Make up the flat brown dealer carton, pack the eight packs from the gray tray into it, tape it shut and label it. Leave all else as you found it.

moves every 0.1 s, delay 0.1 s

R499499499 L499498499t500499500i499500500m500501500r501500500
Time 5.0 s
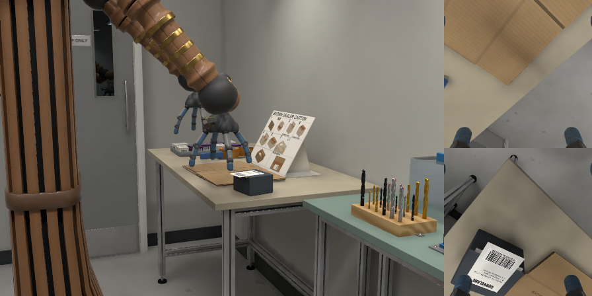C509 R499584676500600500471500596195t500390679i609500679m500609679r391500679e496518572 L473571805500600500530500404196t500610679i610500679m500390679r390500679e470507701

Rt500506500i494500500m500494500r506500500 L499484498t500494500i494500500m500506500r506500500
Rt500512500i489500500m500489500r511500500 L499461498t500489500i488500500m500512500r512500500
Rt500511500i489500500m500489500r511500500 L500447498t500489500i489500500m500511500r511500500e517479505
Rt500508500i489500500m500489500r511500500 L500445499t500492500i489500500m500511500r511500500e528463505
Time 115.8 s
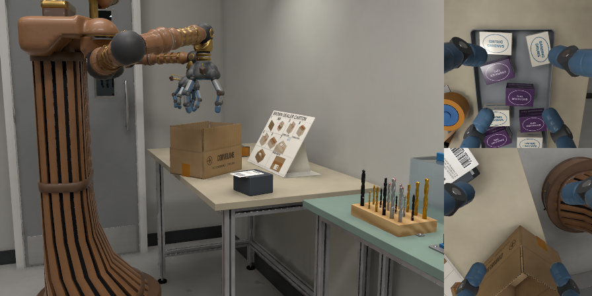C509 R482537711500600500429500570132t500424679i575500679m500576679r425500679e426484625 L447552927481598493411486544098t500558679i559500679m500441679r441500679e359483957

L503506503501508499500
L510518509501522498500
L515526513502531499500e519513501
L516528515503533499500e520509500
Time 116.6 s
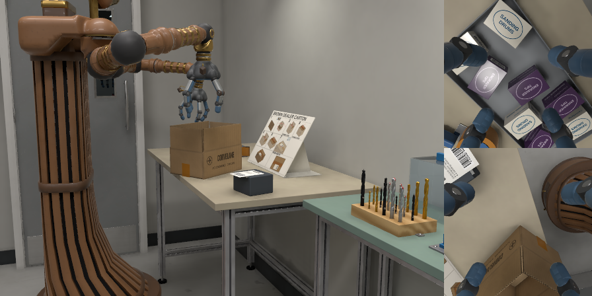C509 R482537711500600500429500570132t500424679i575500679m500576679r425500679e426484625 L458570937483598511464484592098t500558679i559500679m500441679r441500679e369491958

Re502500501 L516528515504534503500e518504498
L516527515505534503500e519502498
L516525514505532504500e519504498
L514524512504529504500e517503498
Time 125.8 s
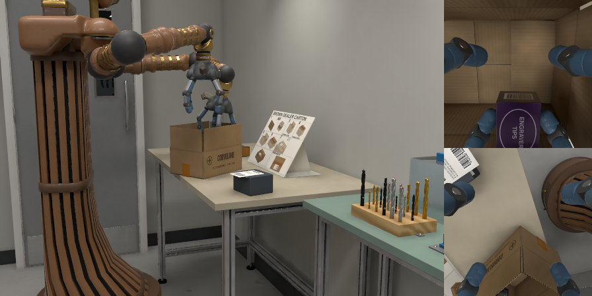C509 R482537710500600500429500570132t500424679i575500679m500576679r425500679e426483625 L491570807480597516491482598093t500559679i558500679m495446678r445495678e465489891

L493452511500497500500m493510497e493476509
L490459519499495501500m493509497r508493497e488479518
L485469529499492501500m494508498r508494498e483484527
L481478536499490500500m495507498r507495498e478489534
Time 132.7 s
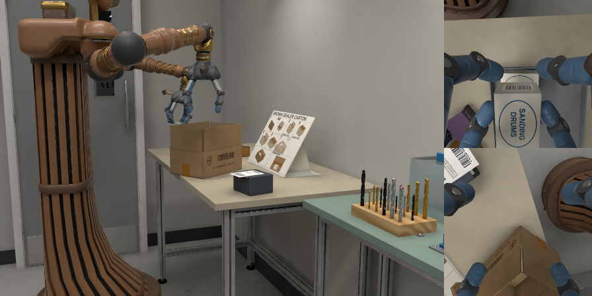C509 R482537711500600500429500570132t500424679i575500679m500576679r425500679e426485625 L436571905473596490415481550066t500541676i536500674m505455677r456505677e363487957

L514478450500512499500e549487495
L515477450499512498500e550488491
L515478451499512498500e550490489
L514478451499512499500e553490485
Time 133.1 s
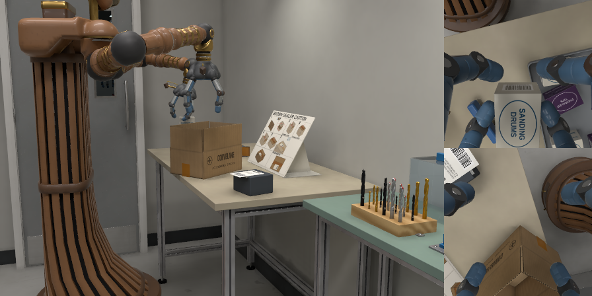C509 R482537711500600500429500570132t500424679i575500679m500576679r425500679e426484625 L443561884474596496426483565066t500541676i536500674m505455677r456505677e383481955

L514477451499513499500e555490481
L514478451499513499500e554487477
L514478452500512499500
L514480451500512499500
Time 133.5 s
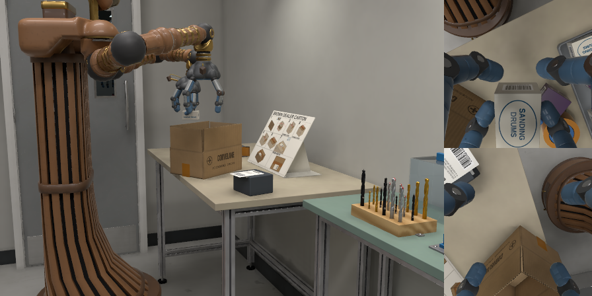C509 R482537711500600500429500570132t500424679i575500679m500576679r425500679e426484625 L450551862475597501440484578066t500541676i536500674m505455677r456505677e407475946

L514483450499512499500
L514486450499512499500e550491462
L514490450500512500500
L515494449500512500500
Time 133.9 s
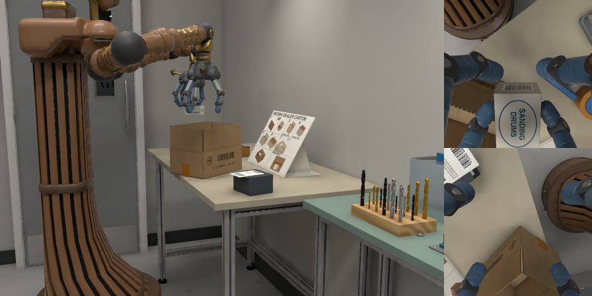C509 R482537710500600500429500570132t500424679i575500679m500576679r425500679e426484625 L456544840477597506455484588066t500541676i536500674m505455677r456505677e430470931

L515496448500512500500e545499452
L515497448500513500500e541499450
L514498448500512499500e538503447
L514500449500511499500e533503448
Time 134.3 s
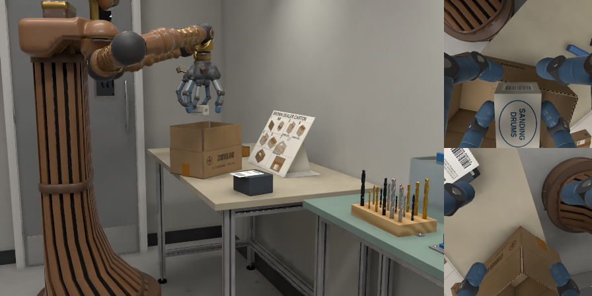C509 R482537710500600500429500570132t500424679i575500679m500576679r425500679e426484625 L464542817477597512473482595066t500541676i536500674m505455677r456505677e451469909

L514502451500510499500e529505448
L513505456500508499500e523506454
L511507462499506499500e518508459
L508509471e512507470
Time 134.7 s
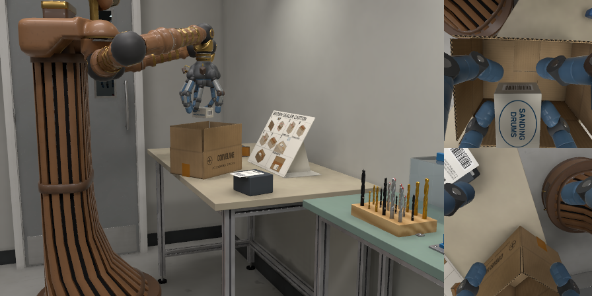C509 R482537710500600500429500570132t500424679i575500679m500576679r425500679e426484625 L470543795479596516488481597066t500541676i536500674m505455677r456505677e464470885

L505509480499501499500
L502506491
hold
L499499502
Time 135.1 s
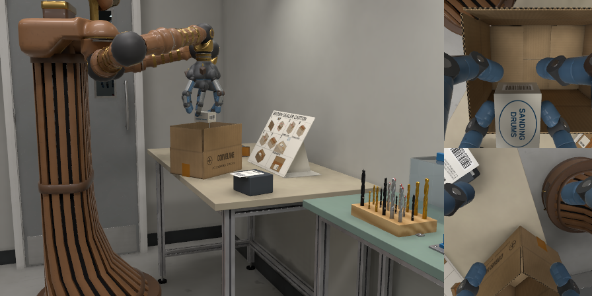C509 R482537710500600500429500570132t500424679i575500679m500576679r425500679e426484625 L473547784480596517491481598066t500541676i536500674m505455677r456505677e468473875

hold
hold
hold
hold
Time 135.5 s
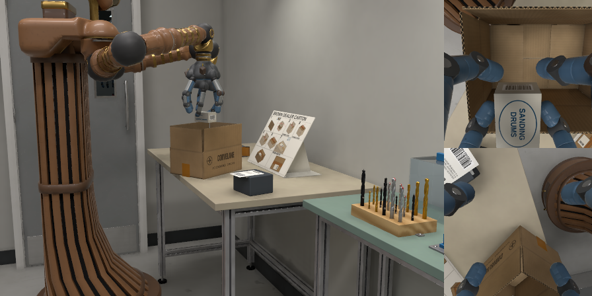C509 R482537710500600500429500570132t500424679i575500679m500576679r425500679e426484625 L473547785480597516491482598066t500541676i536500674m505455677r456505677e468473876

L498498502
hold
L499499502
hold
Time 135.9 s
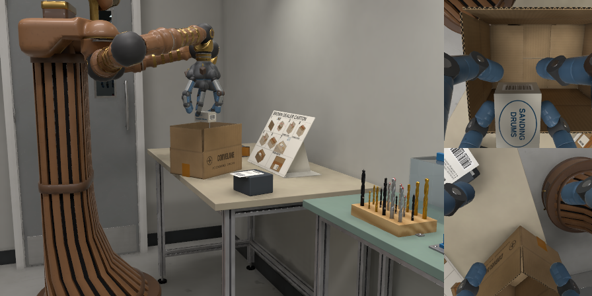C509 R482537710500600500429500570132t500424679i575500679m500576679r425500679e426484625 L473546785480597516491482598066t500541676i536500674m505455677r456505677e467473876

hold
hold
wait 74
L496520503
L494541504e504524503
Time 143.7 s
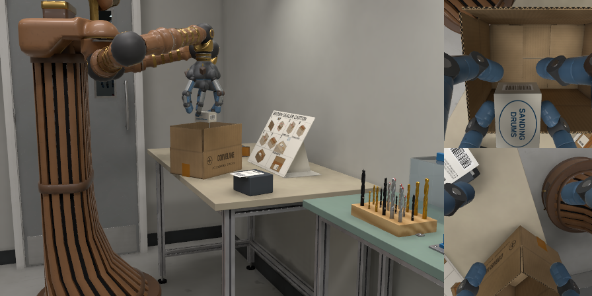C509 R482537710500600500429500570132t500424679i575500679m500576679r425500679e426484625 L473546785480597516491482598066t500541676i536500674m505455677r456505677e467473876

L496551504e505529499
L497552502e505530497
L497553501e504532498
L498553501e503529497
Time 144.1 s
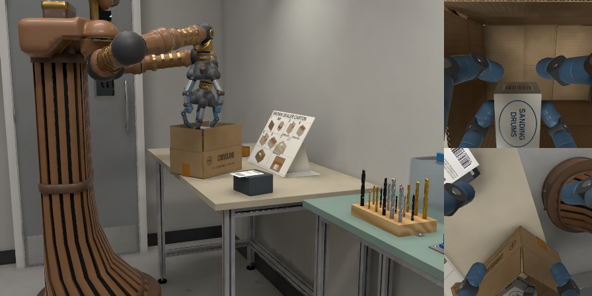C509 R482537710500600500429500570132t500424679i575500679m500576679r425500679e426484625 L472567786480596517491481598066t500541676i536500674m505455677r456505677e469484876

Re502501501 L499551501e502529496
Re502500501 L499548501e502529496
L499542501e501525495
L499536501t500501500m496509497r509496497e500523497
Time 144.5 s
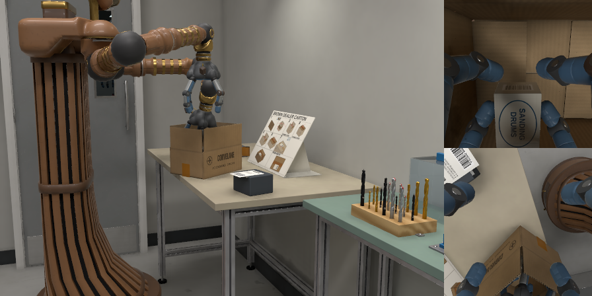C509 R482537710500600500429500570132t500424679i575500679m500576679r425500679e426484625 L472591786479596517491481598066t500541676i536500674m506455677r456505677e471497874

L499528501t500504501i505500502m496504499r504496499e500518496
L498520501t500511502i515500503m496494501r494496501e500512497
L499509500t500514503i520500504m496488502r488496502
L499502501t500511502i516500503m496488502r488496502
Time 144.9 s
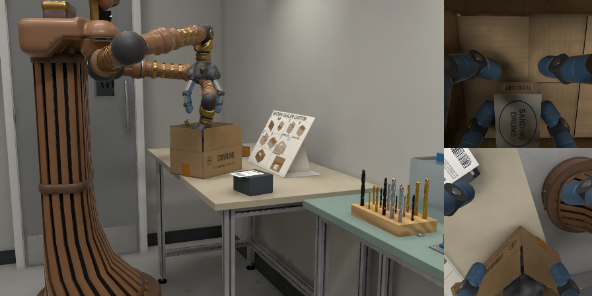C509 R482537710500600500429500570132t500424679i575500679m500576679r425500679e426484625 L472604786480597517491481598073t500546677i541500676m505454677r454505677e471505873

L499499501m496491501r491497501
Lm498497500r496498500
L499496501t500502500i503500500m499498500r498499500
L499480501r499500500
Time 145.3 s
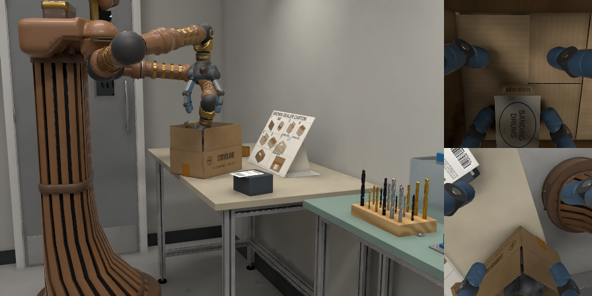C509 R482537710500600500429500570132t500424679i575500679m500576679r425500679e426484625 L472605786480597516491482598095t500557679i556500679m500442679r442500679e470505873

L499463501e500481504
L499452501e500473504
Re502502501 L498448501e500471503
L499446501e499472501
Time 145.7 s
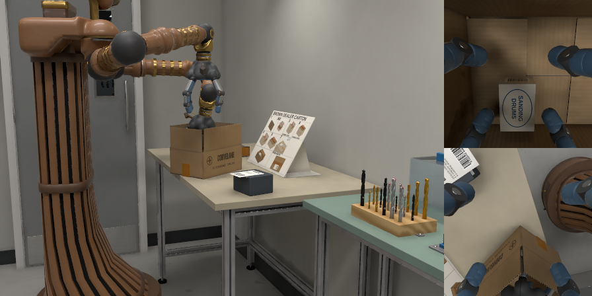C509 R482537710500600500429500570132t500424679i575500679m500576679r425500679e426484625 L472591786481597516491482598098t500558679i559500679m500441679r441500679e470497875

L499445501e498471501
L499445502e497471502
L497447505e496474503
L495452512e493475511
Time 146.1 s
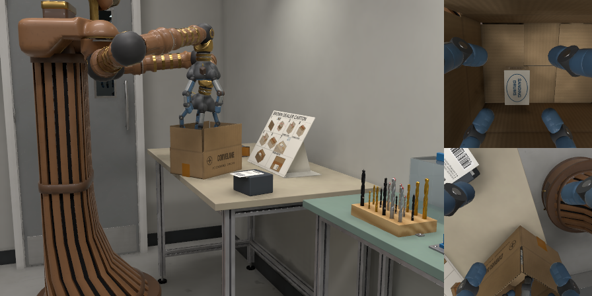C509 R482537710500600500429500570132t500424679i575500679m500576679r425500679e426484625 L472567786481597516491482598098t500558679i559500679m500441679r441500679e469484877

L493459520e490477518
L490469530e487483526
L487478539e484489533
L485487547e480494540
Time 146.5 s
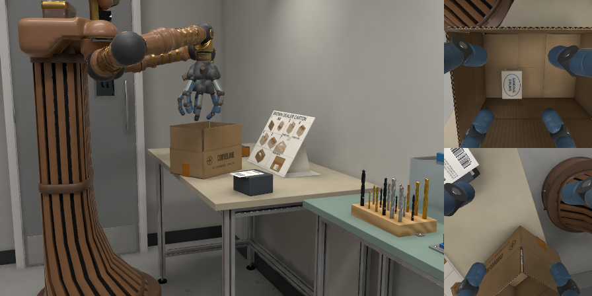C509 R482537710500600500429500570132t500424679i575500679m500576679r425500679e426484625 L469549794481597516491482598098t500558679i559500679m500441679r441500679e464473886

L484494551e476498545
L483499553e473501545
L483500553e469501546
L483500553e466502545
